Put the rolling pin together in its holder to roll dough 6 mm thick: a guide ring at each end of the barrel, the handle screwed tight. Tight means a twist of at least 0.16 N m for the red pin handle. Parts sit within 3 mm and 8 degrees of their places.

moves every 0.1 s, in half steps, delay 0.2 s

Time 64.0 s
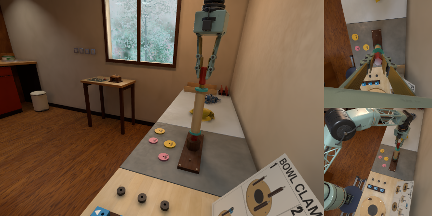C521 R550524431500600500582500443027e456398373

hold
R500500500500488500500
R500500500500458500500
R500500500500430500500
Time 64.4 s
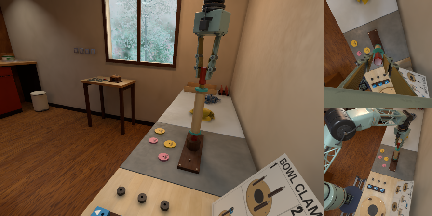C521 R550524431500600500570500428039e456398373

R500500500500418500500
R500500500500416500500
R500500500500416500500
R500500500500418500500
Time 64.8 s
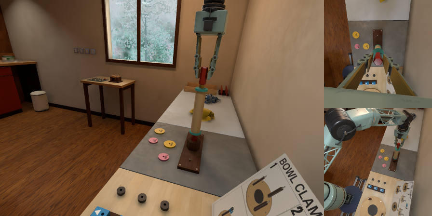C521 R550524431500600500593500464039e456398373

R500500500500418500500
R500500500500416500500
R500500500499416502500
R500500500499418502500
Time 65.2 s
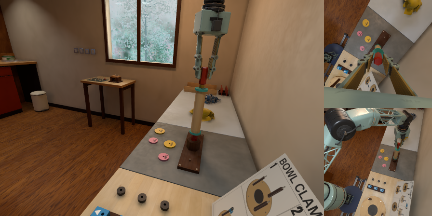C521 R550524431500600500597500525039e456397373

R500500500500418500500
R498500499500418500500
R500500500500416500500
R502502501500416500500
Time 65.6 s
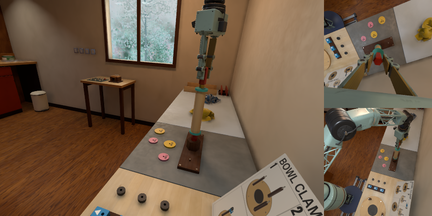C521 R550524431500600500564500577039e456398373

R500500500500418500500
R500498500500418500500
R500500500500418500500
R500502500500416500500
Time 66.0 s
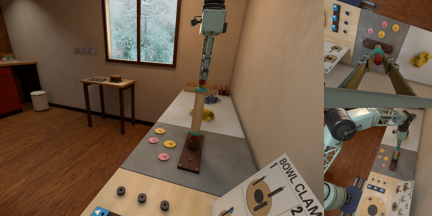C521 R550524431500600500500500600039e456398373

R500500500500416500500
R500498500500418500500
R500500500500418500500
R500500500500418500500
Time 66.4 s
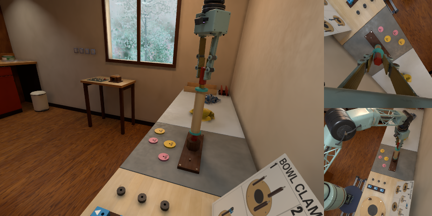C521 R550524431500600500448500586039e456398373

R500500500500418500500
R500500500500416500500
R500500500500416500500
R500500500500418500500
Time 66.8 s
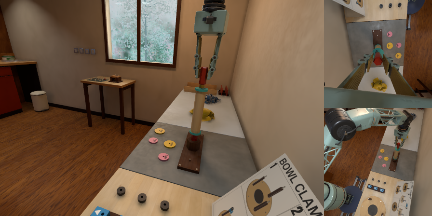C521 R550524431500600500406500533039e456398373

R500500500500418500500
R500500500500418500500
R500500500500416500500
R500500500500416500500
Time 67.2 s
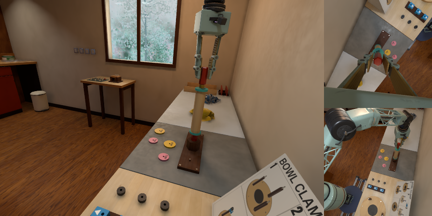C521 R550524431500600500402500480039e456398373

R500500500500418500500
R500500500500418500500
R500500500500418500500
R500500500500432500500
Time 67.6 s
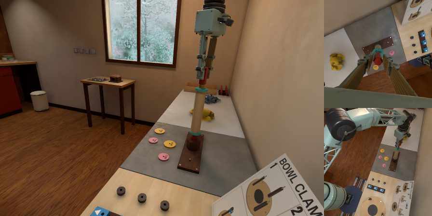C521 R550524431500600500438500422039e456398373

R500500500500464500500
hold
hold
R500500500500502500478
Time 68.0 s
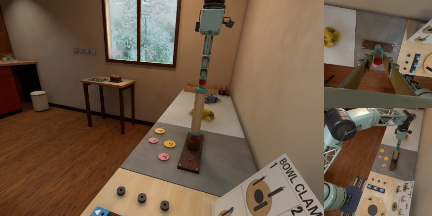C521 R550524431500600500473500404039e456398373

hold
hold
hold
hold
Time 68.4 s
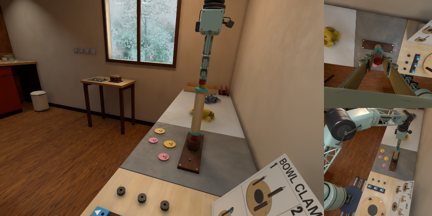C521 R550524431500600500472500404028e456398373

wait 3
R500500500500534500500
R500500500500568500500
R500500500500584500500
R500500500500584500500
